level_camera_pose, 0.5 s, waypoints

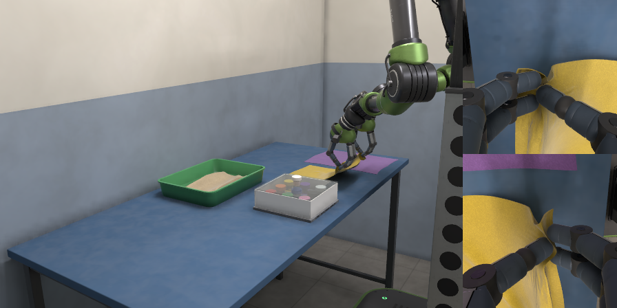R 485 457 1687, -4 100 3, 80 5 -59, 0, tips 0 3 142, 12 15 145, -12 15 145. L 370 461 1531, -4 100 3, -81 -5 59, 0, tips 0 6 140, 12 -8 144, -12 -7 144. Base. Camera 555, -1 26 97, 100 3 0
R621614672496600503580505441000t500500500i500500500m500500500 L593615633496600503419495559000t500500500i500500500m500500500 B500500500

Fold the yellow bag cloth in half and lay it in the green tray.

R621615672t500515490i500485495m500487496 Lt500487494i500514494m500513494
